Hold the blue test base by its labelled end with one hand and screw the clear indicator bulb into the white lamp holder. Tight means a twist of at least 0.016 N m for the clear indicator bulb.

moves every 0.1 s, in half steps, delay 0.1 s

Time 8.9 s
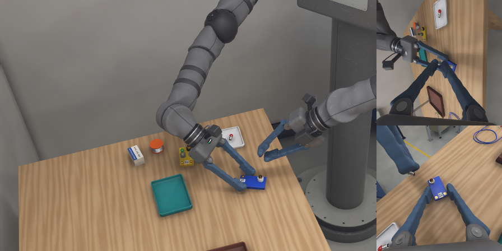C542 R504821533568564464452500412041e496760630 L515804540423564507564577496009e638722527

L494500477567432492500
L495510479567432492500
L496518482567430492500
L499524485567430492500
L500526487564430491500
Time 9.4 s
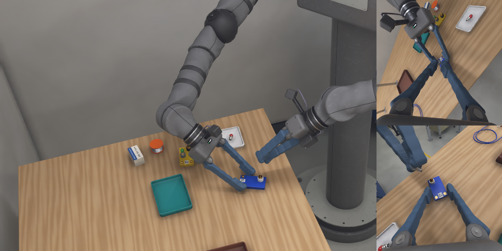C542 R504821534568564464452501412041e496760630 L514805536425567501554560559009e641733527

L501528489564430491500e496544501
L502528493564430491500e492540503
L501528496561432492500e492538503
L501528496557436493500e491536503
L501526497547446495500
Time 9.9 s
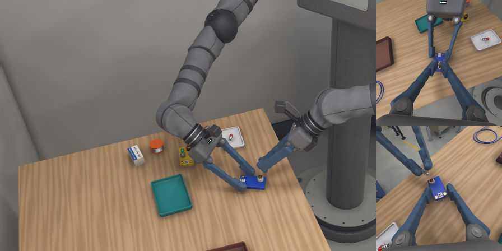C542 R504821534568564464452501412041e496760630 L514810534430572497518522596009e639741527

L501522497536456494500
L502516499524470496500
hold
L500504500506492500500
hold
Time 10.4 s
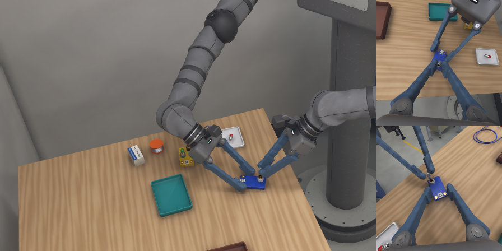C542 R504821534568564464452501412041e496760630 L515814534433574496494501600009e639744527

hold
hold
L497504499
L497508499499500498500
L497510499
L497512499
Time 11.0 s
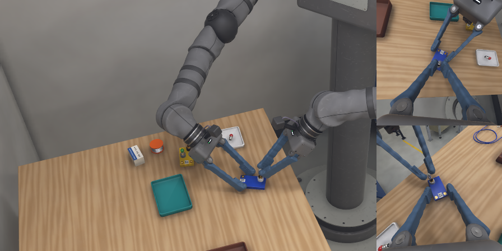C542 R504821534568564464452501412041e496760630 L514814534433575495493500600009e638745528

L500510500
L500510500
L500508500
L500508500500502500513
hold
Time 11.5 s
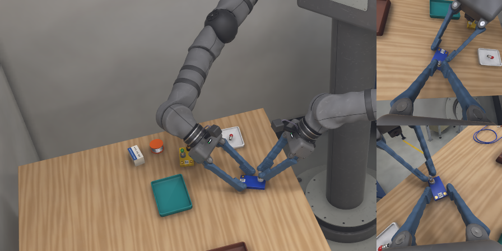C542 R504821534568564464452501412041e496760630 L514816534434575495493500600009e637746528

hold
hold
L500500500501498497500
L498500501507492489500
L498498501513484477500
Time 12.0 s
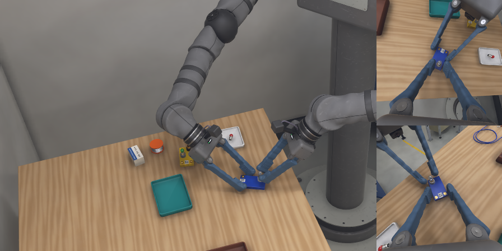C542 R504821534568564464452501412041e496760630 L514817534434575496493500600022e637746528

L498496501519474464500
L498496501522468452500
L496494501524462447500
L497496503521460444500
L499496503519458443500
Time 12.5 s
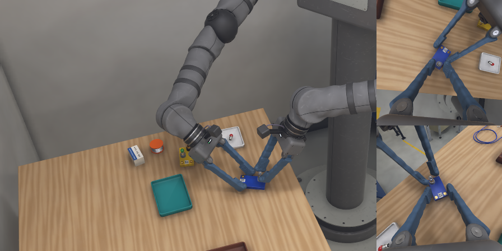C542 R504821534568564464452501412041e496760630 L514817534457590497473490596022e620738529

L498496501515456444500
L498494501512458447500
L498496501507464453500
L498496501505474465500
L498498501503482478500
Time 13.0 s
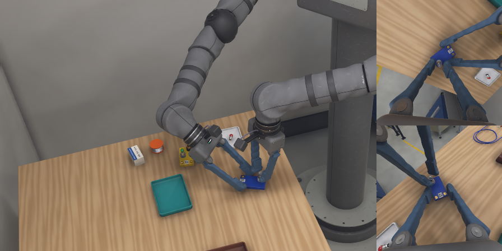C542 R504821534568564464452501412041e496760630 L513816534493600500445496583022e598731537

L500498500500490487500
L500500500
hold
hold
hold
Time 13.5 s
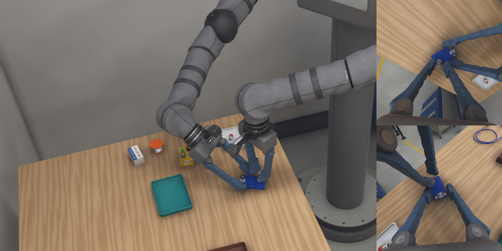C542 R504821534568564464452501412041e496760630 L513816534500600500440500580022e594731539

L500500500500458500500
L500500500500418500500
L500500500500384500500
L500500500500372500500
L500500500500368500500
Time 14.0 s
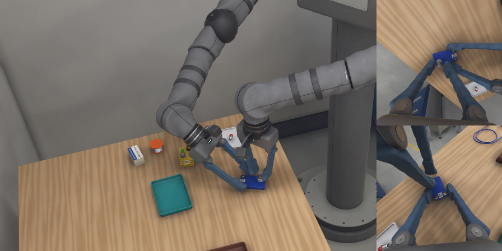C542 R504821534568564464452501412041e496760630 L513816534500600500412500547022e594732539

L500500500500366500500
L500500500500366500500
L500502500500364500500
L500500500500364500500
L500500500500364500500
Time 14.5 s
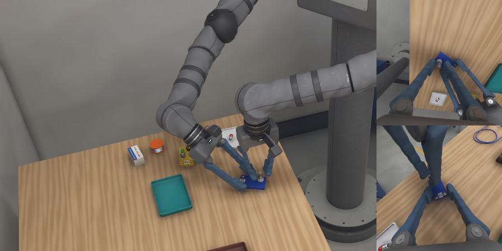C542 R504821534568564464452501412041e496760630 L513816534500600500410500457022e595735538

L500500500500366500500
L501502502500366500500
L500500500500366500500
L500500500500372500500
L500500500499406498500
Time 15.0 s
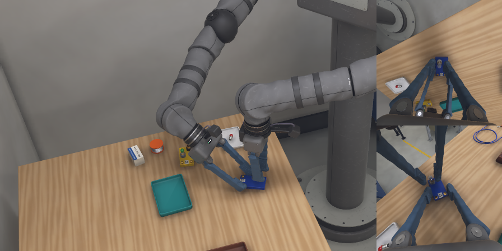C542 R504821534568564464452501412041e496760630 L513816534500600500481500402022e596739538

hold
L500500500500478500500
L500500500500494500486
L500500500500498500500
hold
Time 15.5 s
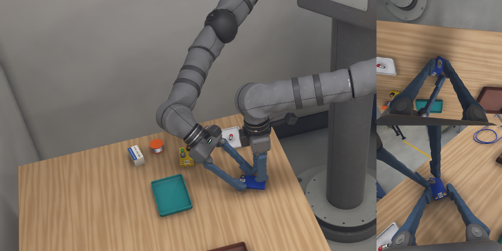C542 R504821534568564464452501412041e496760630 L513816534500600500512500401022e596740538

hold
hold
L500500500500500500497
L500500500500508500500
L500500500500544500500
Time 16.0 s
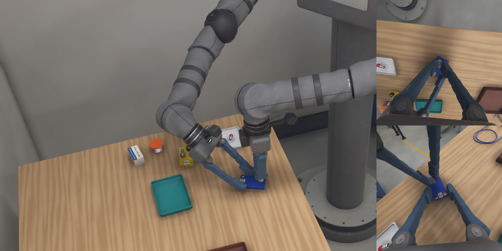C542 R504821534568564464452500412041e496760630 L513816534500600500513500401009e596740538

L500500500500586500500
L500500500500618500500
L500500500500632500500
L500500500500638500500
L501500502500640500500
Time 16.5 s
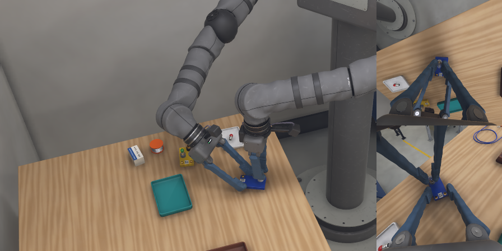C542 R504821534568564464452500412041e496760630 L513816534500600500450500413009e595737538

L500500500500640500500
L501500502500640500500
L501500502500642500500
L501500502500642500500
L500500500500642500500
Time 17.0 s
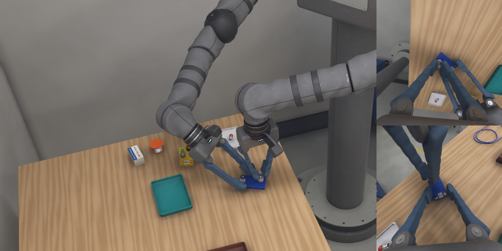C542 R504821534568564464453500412041e496760630 L513816534500600500400500493009e595733538

L500500500500640500500
L500500500500640500500
L500500500500634500500
L500500500500598500500
L500500500500556500500
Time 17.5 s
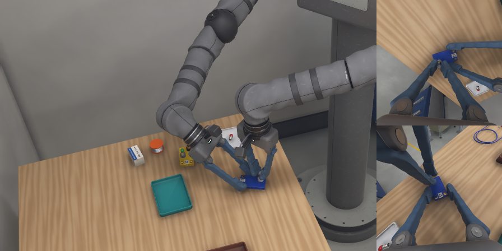C542 R504821534568564464453501412041e496760630 L513816534500600500436500577009e594730539

hold
hold
hold
hold
L500500500500500500509
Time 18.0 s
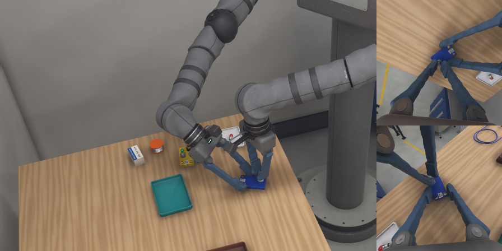C542 R504821534568564464453501412041e496760630 L513816534500600500450500586009e594730539

hold
hold
hold
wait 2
L500500500500492500500
L500500500500456500500
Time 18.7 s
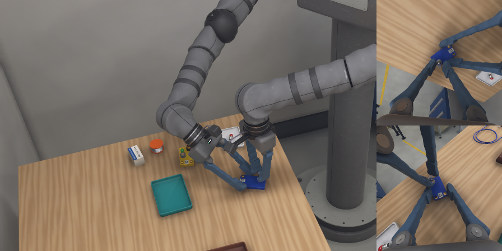C542 R504821534568564464452501412041e496760630 L513816534500600500450500586018e594730539

L500500500500416500500
L500500500500384500500
L500500500500368500500
L500500500500362500500
L500500500500360500500
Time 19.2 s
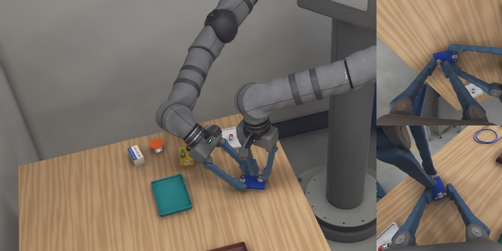C542 R504821534568564464452501412041e496760630 L513816534500600500408500539018e594732539

L502500499500358500500
L502500499500358500500
L500500500500360500500
L500500500500360500500
L500500500500360500500
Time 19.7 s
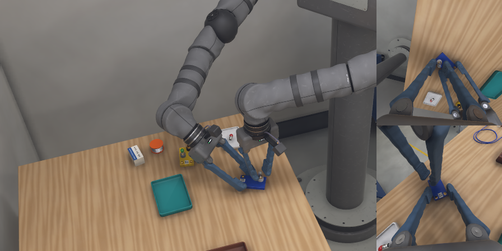C542 R504821534568564464452501412041e496760630 L513816534500600500416500446018e595735538

L500500500500358500500
L500502500500358500500
L500500500500366500500
L500500500500404500500
L500500500500444500500
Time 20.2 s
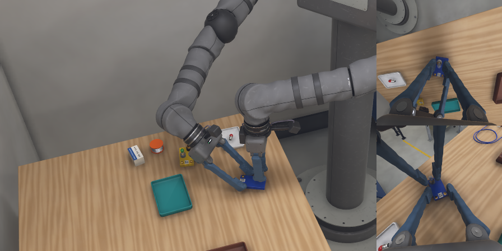C542 R504821534568564464452501412041e496760630 L513816534500600500496500400018e596739538

hold
L500500500500492500490
hold
hold
hold
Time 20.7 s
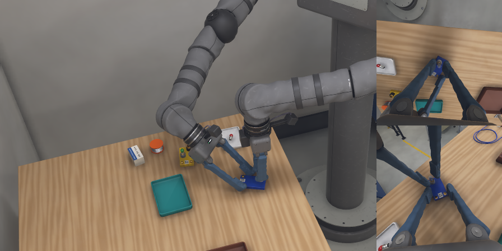C542 R504821534568564464452501412041e496760630 L513816534500600500512500401011e596739538

L500500500500500500497
hold
L500500500500508500500
L500500500500544500500
L500500500500586500500
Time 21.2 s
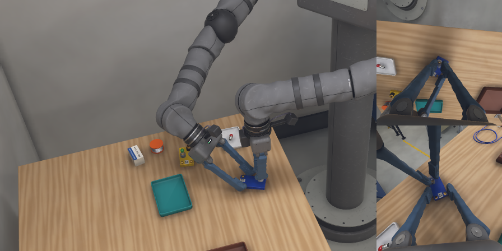C542 R504821534568564464452501412041e496760630 L513816534500600500510500400009e596739538

L500500500500618500500
L501500502500632500500
L501500502500638500500
L501500502500640500500
L501500502500642500500
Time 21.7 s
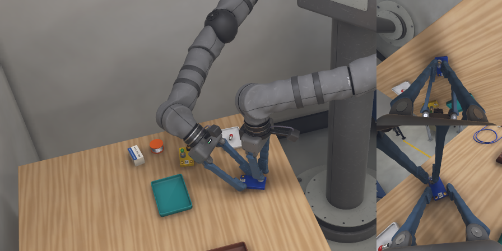C542 R504821534568564464452501412041e496760630 L513816534500600500434500425009e595736538

L500500500500642500500
L500500500500642500500
L500500500500640500500
L500500500500640500500
L501500502500640500500
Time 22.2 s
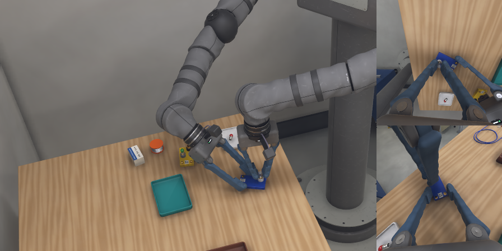C542 R504821534568564464453501412041e496760630 L513816534500600500401500513009e594732539

L501500502500642500500
L501500502500634500500
L501500502500598500500
L500500500500556500500
hold
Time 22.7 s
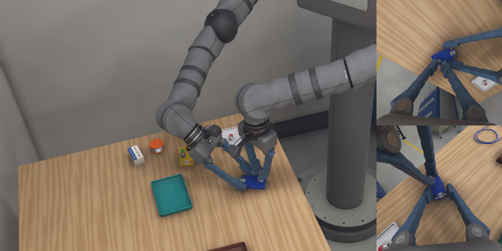C542 R504821534568564464453501412041e496760630 L513816534500600500445500584009e594730539

hold
hold
hold
L500500500500500500509
hold
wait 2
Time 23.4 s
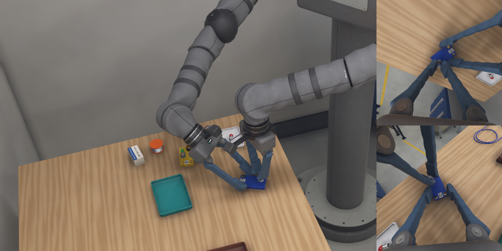C542 R504821534568564464453501412041e496760630 L513816534500600500451500587009e594730539

hold
hold
L500500500500492500500
L500500500500456500500
L500500500500414500500
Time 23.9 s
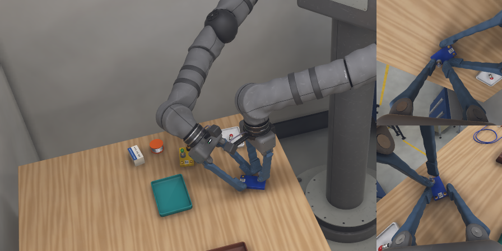C542 R504821534568564464452501412041e496760630 L513816534500600500445500584018e594730539

L500500500500382500500
L500500500500368500500
L502500499500362500500
L500500500500360500500
L500500500500358500500
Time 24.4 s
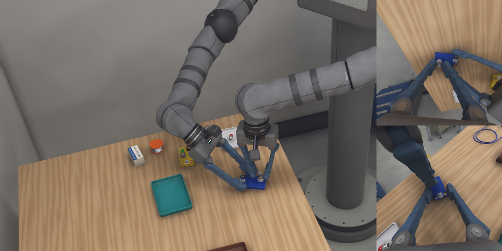C542 R504821534568564464452501412041e496760630 L513816534500600500401500511018e594732539

L500500500500358500500
L500500500500358500500
L500502500500360500500
L500500500500360500500
L500500500500360500500
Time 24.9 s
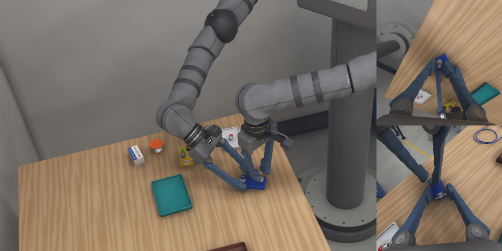C542 R504821534568564464452501412041e496760630 L513816534500600500435500424018e595736538

L500500500500358500500
L500502500500366500500
L500500500500402500500
L500500500500444500500
hold
